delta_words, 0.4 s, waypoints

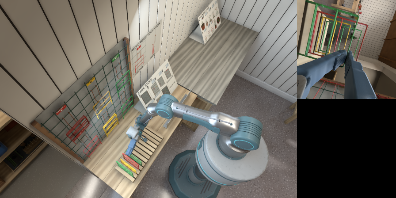R -107 1296 325, -37 9 -92, -6 -100 -7, 2. Base. Camera 1467, 2 87 50, 100 -2 0

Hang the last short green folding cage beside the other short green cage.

R right 7 up 74 away 12 cw 3 close 2 B500500500
